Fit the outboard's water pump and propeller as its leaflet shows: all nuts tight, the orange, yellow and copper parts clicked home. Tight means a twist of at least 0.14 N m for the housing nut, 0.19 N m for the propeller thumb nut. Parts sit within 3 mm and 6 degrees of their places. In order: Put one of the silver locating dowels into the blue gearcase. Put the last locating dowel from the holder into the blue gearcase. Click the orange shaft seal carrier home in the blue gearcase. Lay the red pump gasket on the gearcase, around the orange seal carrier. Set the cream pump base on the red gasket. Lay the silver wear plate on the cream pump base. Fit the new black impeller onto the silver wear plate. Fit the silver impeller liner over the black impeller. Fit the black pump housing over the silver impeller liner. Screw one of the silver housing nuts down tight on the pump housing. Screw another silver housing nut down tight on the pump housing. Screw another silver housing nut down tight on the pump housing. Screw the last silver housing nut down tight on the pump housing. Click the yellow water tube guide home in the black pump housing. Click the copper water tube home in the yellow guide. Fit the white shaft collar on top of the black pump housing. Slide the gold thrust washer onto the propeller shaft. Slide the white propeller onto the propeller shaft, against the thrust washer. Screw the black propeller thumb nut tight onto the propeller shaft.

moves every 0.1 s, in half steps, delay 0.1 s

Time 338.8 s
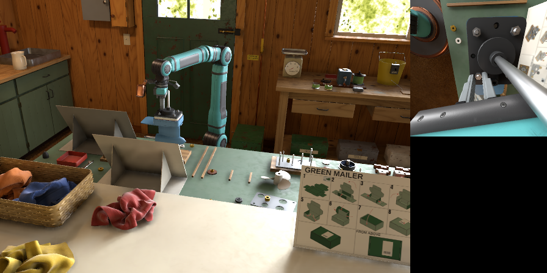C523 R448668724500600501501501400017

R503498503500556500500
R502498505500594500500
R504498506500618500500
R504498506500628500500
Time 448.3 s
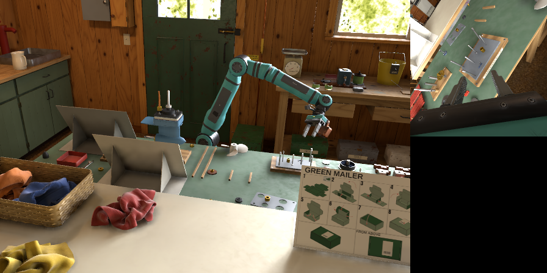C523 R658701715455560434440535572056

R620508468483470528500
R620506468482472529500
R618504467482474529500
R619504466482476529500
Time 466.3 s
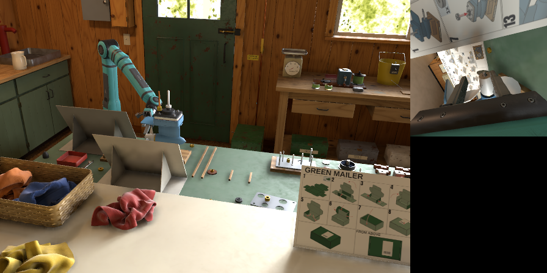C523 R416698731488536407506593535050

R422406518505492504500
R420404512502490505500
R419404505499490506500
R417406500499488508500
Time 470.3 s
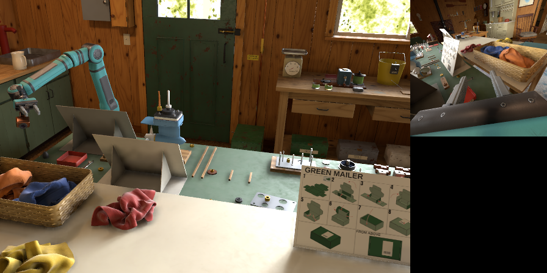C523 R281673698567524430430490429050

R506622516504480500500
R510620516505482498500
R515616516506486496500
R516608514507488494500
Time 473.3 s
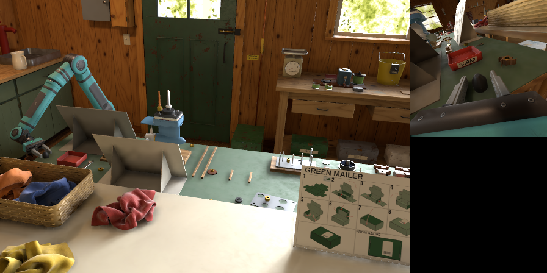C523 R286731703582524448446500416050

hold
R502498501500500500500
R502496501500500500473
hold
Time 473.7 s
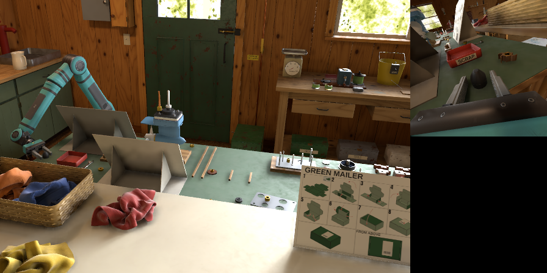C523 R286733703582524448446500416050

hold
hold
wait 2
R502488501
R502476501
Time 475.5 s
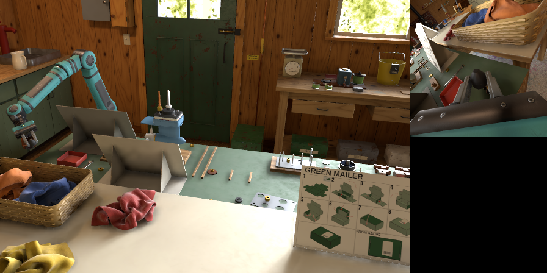C523 R282699677555546430417527452032

R504418456511542490500
R509420465508540488500
R515420472504540486500
R521422479503540484500
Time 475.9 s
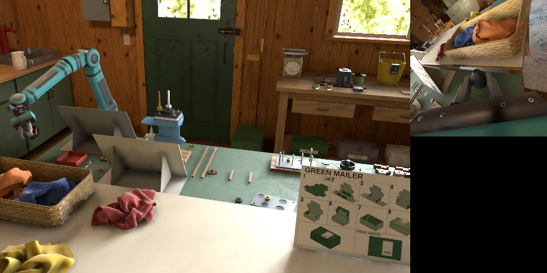C523 R282684669539547421410536477032

R528420486502540481500
R534422493500538480500
R541422501496538480500
R549426509494536480500
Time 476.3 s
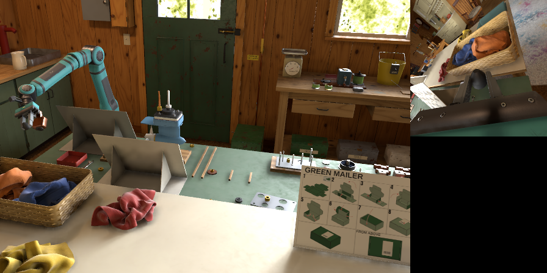C523 R287670666524545414412548500032

R560428518493536477500
R569430527492534474500
R580432536488532473500
R590434545486528474500
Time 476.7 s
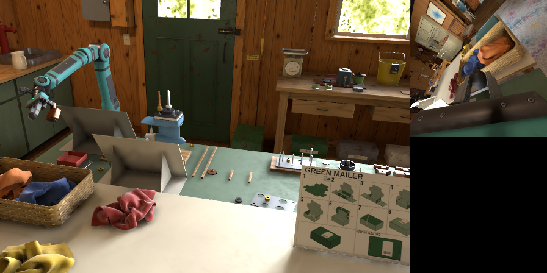C523 R299657669509537408423561517032

R596438550485524476500
R599444553485518476500
R602450555485514476500
R604456558486510478500
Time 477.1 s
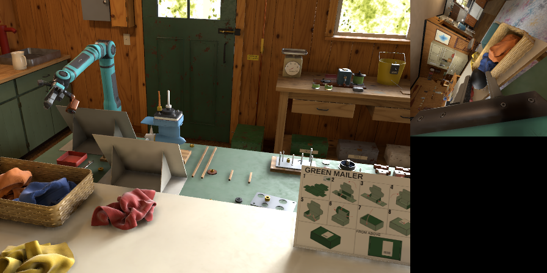C523 R317646678500527404437575521032

R607460559486508478500
R607462559485506480500
R609466560486504478500
R611470561486502478500
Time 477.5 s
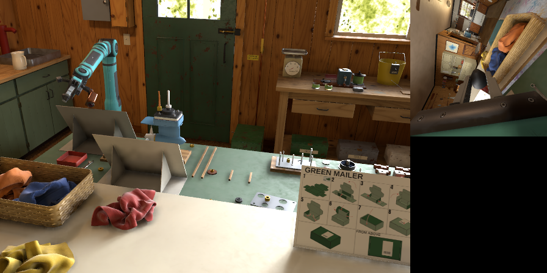C523 R336639689497518402449585517032

R613476562486500478500
R613482562486498478500
R612486559488496477500
R612490559488496477500
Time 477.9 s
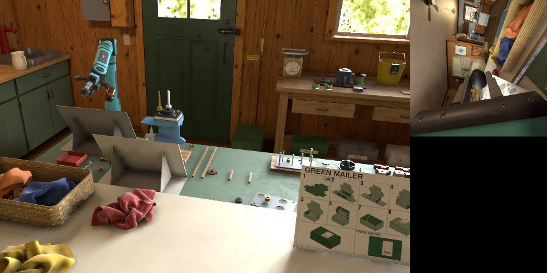C523 R357636699498509400462592509032

R612498559487496476500
R613506560487494476500
R612516559487494476500
R609526556489494475500
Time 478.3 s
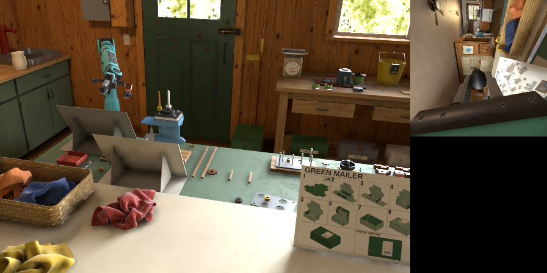C523 R379636710501501400477597501032

R605540554488494477500
R600552551490494478500
R589568547491494481500
R579582540493496481500
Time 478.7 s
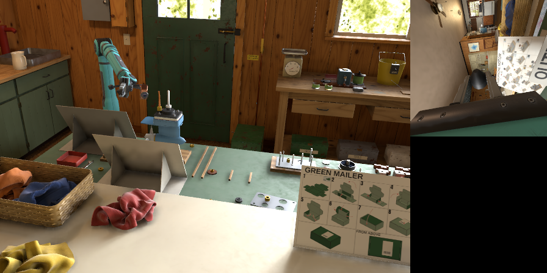C523 R398644720504494400492599493032

R565596531493498486500
R555606525496500489500
R540616518
R529618513499500497500
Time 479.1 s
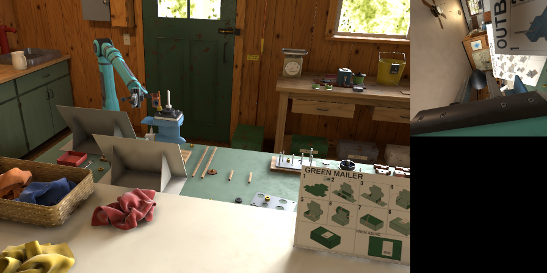C523 R410663725504490401501599490032

R515622505
R509620500500502500500
R502614496501502503500
R500602496503502503500
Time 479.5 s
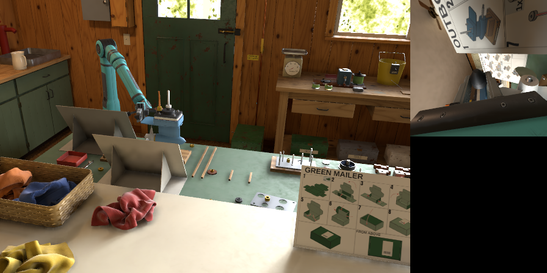C523 R414686726504489401501599490032

R495588496503502503500
R497574497
R496560498504502502500
R499544497
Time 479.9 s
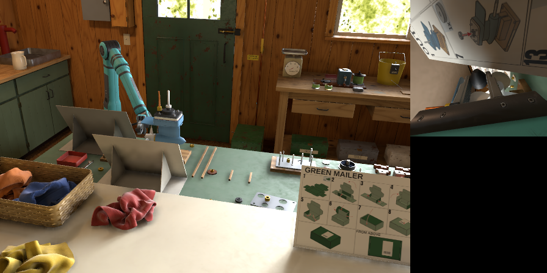C523 R413703725503491400499600491032

R499528497
R502516496
R502504496
R504498495499500502500
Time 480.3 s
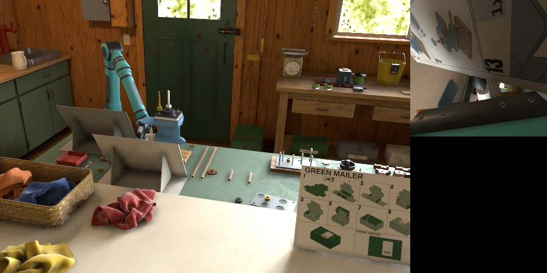C523 R414708724502492400499600492032

R504496495
R505496494
R505494494
R504494495
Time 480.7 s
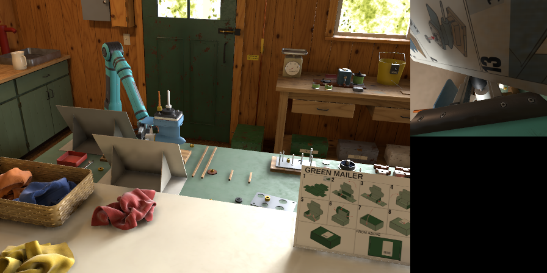C523 R415708722502492400498600492032

hold
hold
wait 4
R497496503
hold
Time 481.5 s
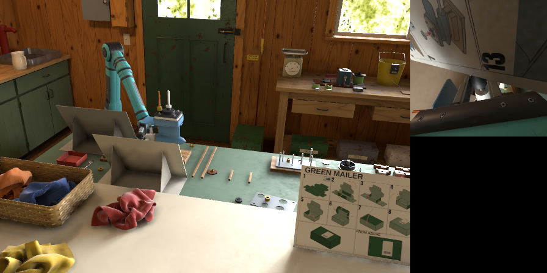C523 R415708722502492400498600492032

hold
hold
R506496501
R512496497
R515498496500502500500
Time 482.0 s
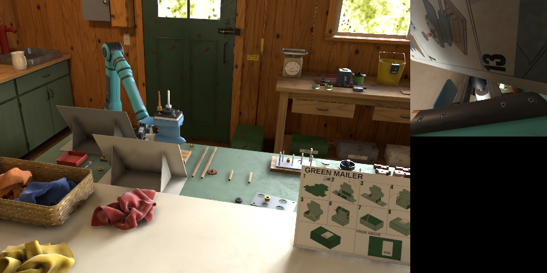C523 R416708722502492400498600492032

R512498497
R512498499
R509496500
R506496501
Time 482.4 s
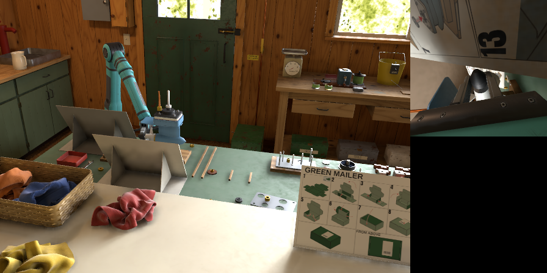C523 R418708721501492400498600492032

hold
hold
hold
R499496502
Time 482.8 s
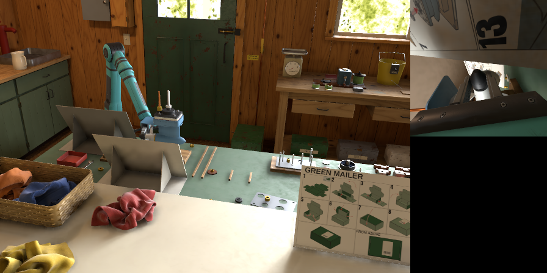C523 R419708721502492400498600492032

R502496501503500499500
R502498501515500496500
R500498500530500492500
R500500500540500489500
R500500500542498490500
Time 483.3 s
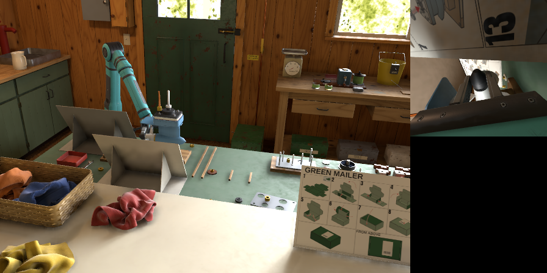C523 R419708721501505400501600505032

R500500500542498490500
R501500503540498489500
R501500503535498491500
R500498500527498493500
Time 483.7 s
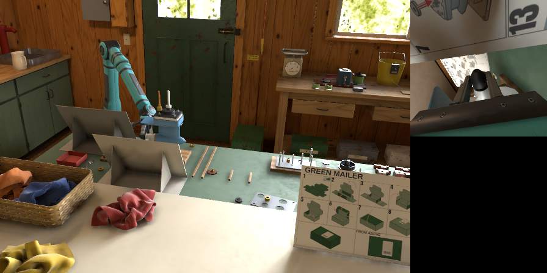C523 R419709721502533406507594533032

R500498500525500494500
R500498500523500493500
R502498501
hold
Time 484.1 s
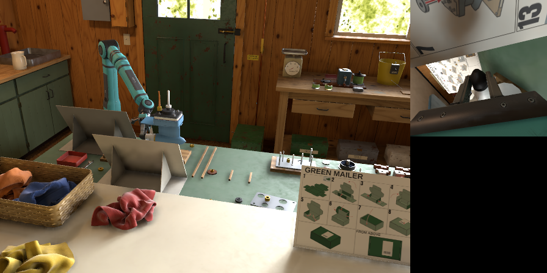C523 R419709721504548413511587549032

R500496500501500498500
hold
hold
hold
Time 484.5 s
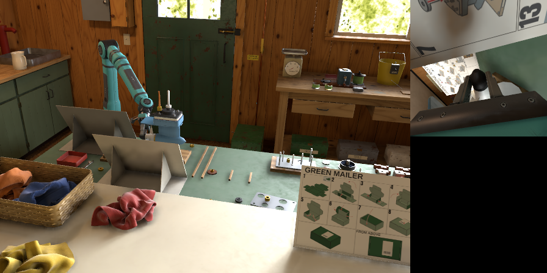C523 R419709721504550413511586550032

R500498500484500502510
R501500503469500506504
R501500503462500507500
R502500501462500507500
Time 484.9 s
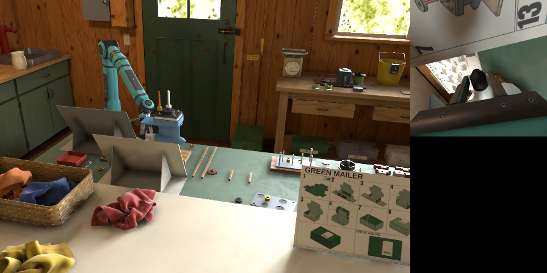C523 R419709721503539408509591540037

R503506479474498504500
R504512456
R503506455
R502494477
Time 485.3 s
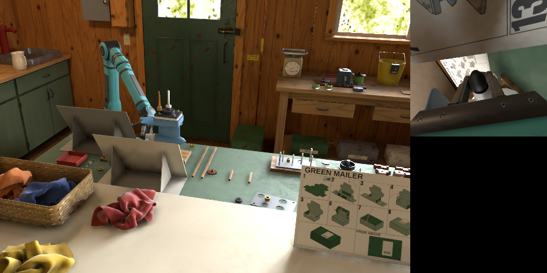C523 R420710716503526403507596526037

R497482521
R494478552
R495486550
R497500525
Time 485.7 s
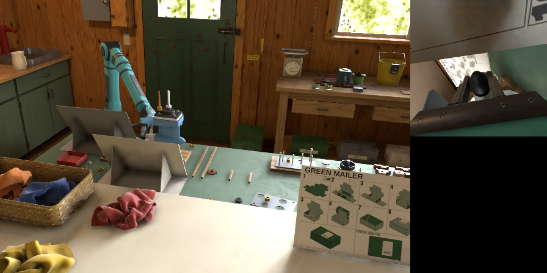C523 R420709719503526404507596526037

R497514481
R500516452
R501506454
R501494478
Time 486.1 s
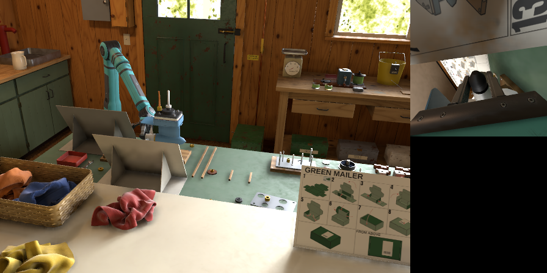C523 R419710715503526403507596526037

R499480522
R497478551
R497486551
R495500526
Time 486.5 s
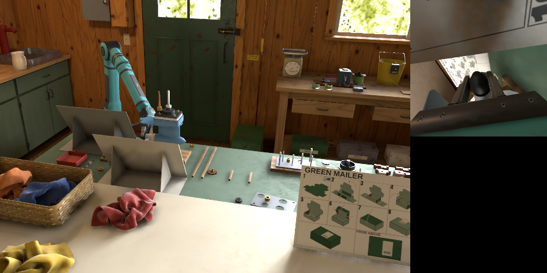C523 R420709719503526404507596526037

R497514481
R502518451
R501508454
R501494478
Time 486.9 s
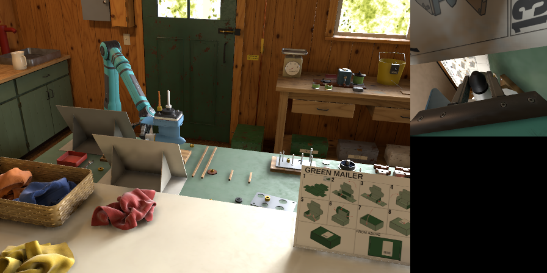C523 R419710715503526403507596526037

R499480522
R497478551
R497486551
R497500527
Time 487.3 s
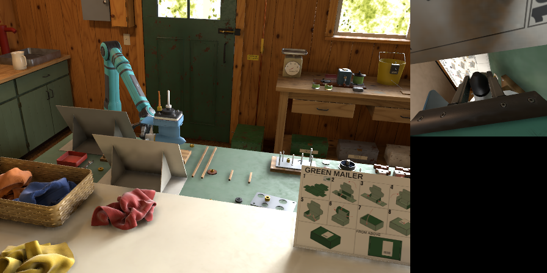C523 R420709719503526404506596526037

R499514482
R502518452
R502508452
R501494478
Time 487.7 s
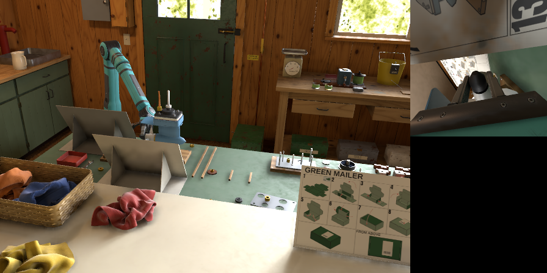C523 R419710716503526403507596526037

R499480522
R496478553
R495486550
R496500524
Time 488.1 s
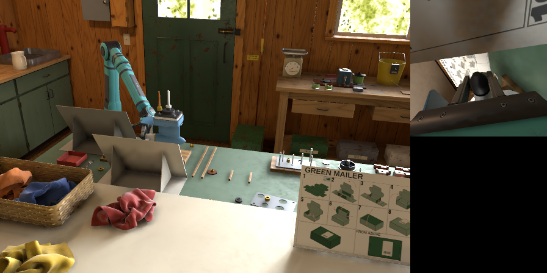C523 R420709719503526404507596526037

R497514481
R502518452
R501506454
R503494479
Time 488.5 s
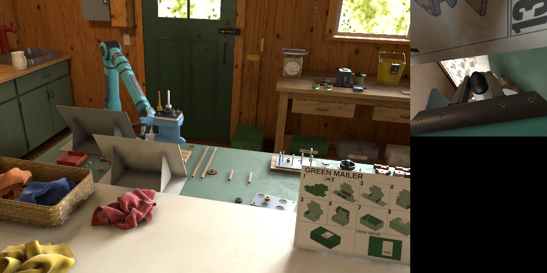C523 R419710715503526403507596526037

R501480522
R497478551
R495486550
R497500527
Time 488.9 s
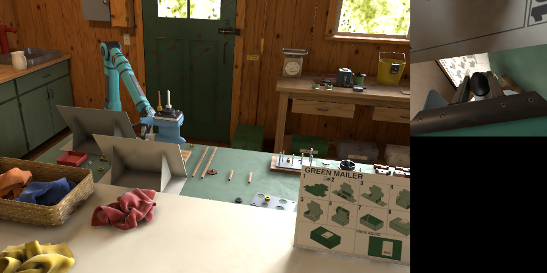C523 R420709719503526404506596526037

R499512482
R502516452
R502508452
R501494478
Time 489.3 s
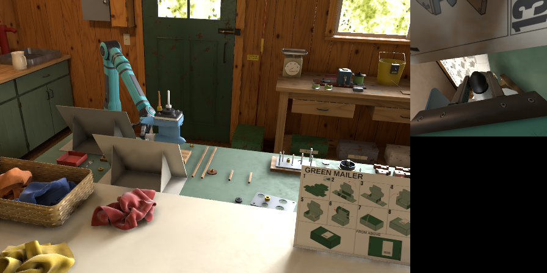C523 R419710716503526403507596526037

R499482522
R496478553
R495486550
R496500524
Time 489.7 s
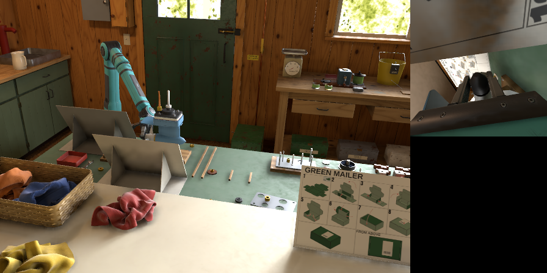C523 R420709719503526404507596526037

R499514482
R502518452
R501506454
R501494478
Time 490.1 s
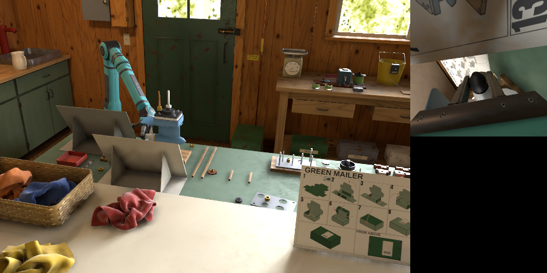C523 R419710716503526403507596526037

R499482522
R497478551
R498486549
R497500525
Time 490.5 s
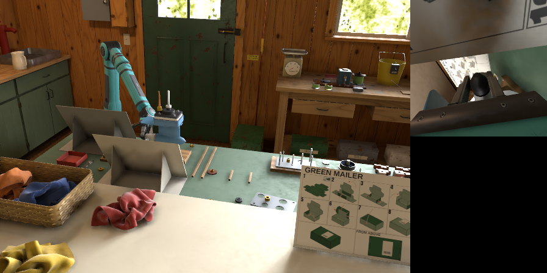C523 R420709719503526404507596526037

R498512484
R500516452
R501508454
R501494478
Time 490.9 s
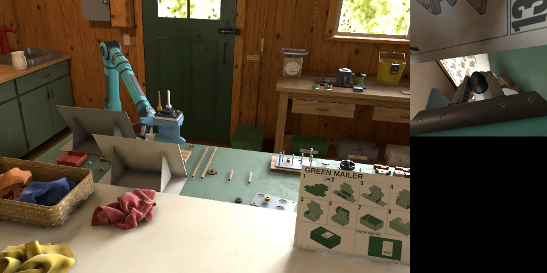C523 R419710715503526403507596526037

R499480522
R497476551
R495488550
R497500527
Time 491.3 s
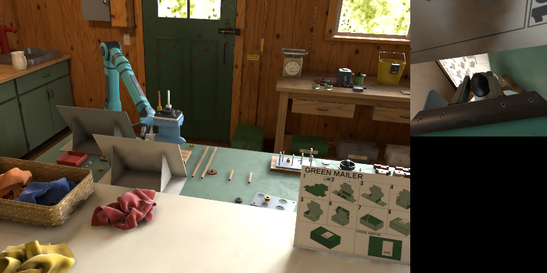C523 R420709719503526404506596526037

R499514482
R502516452
R501508454
R501494478
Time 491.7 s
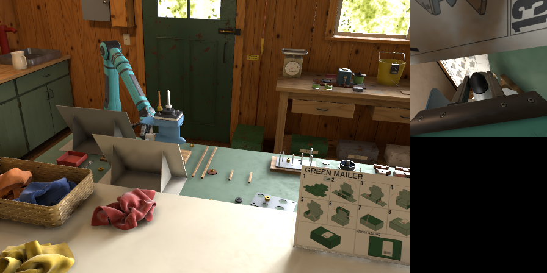C523 R419710716503526403507596526037

R499480522
R497476551
R497484547
R497494525
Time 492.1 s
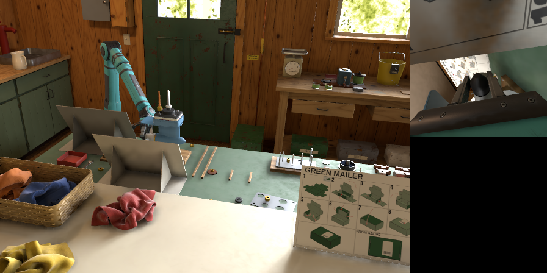C523 R420709719503526404506596526037

hold
hold
hold
hold
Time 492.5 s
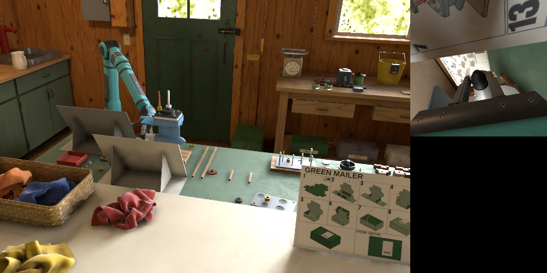C523 R420709721503526404506596526036

R498500504
R499504502
R499510478
R501514454
R501508454
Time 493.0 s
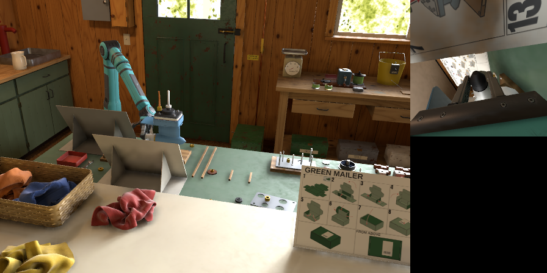C523 R419710717503526403507596526037

R502494477
R500482520
R497478551
R497486551
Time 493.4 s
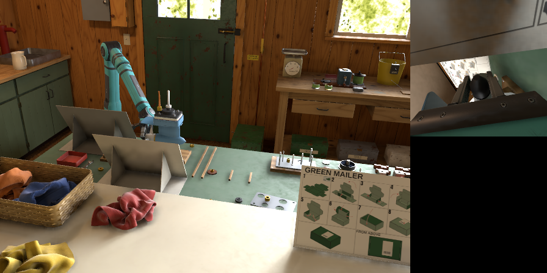C523 R420709718503526404506596526037

R497500527
R497512481
R500516452
R501508454
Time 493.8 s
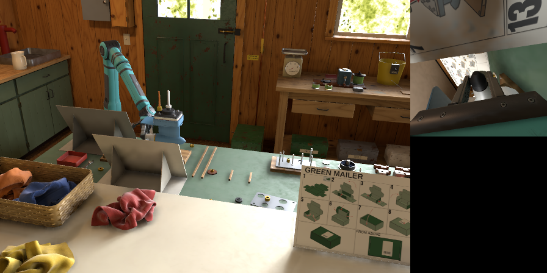C523 R420710717503526403507596526037

R501494478
R498480523
R496476553
R497486551
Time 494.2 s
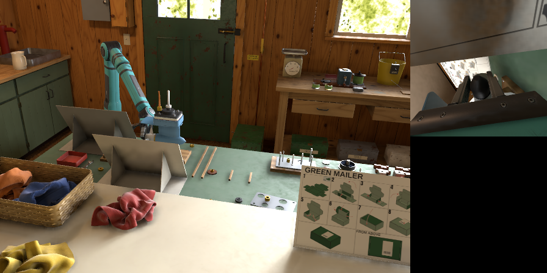C523 R420709718503526404506596526037

R497500525
R500512485
R501516454
R502508452
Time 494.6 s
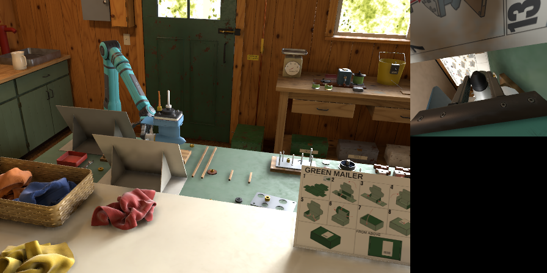C523 R420710718503525403507596526037

R499496473500500500500
R496482518
R495478550
R498484549
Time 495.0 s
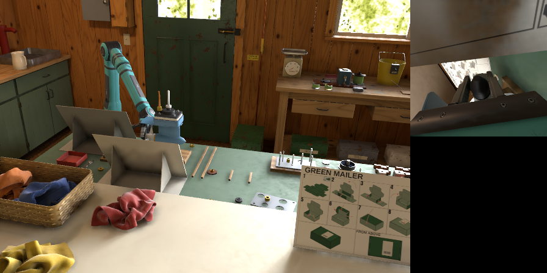C523 R420709717503526403506596526036

R499490532498500499505
R502496510490500502500
R503500499478500505500
R503498499466500507500
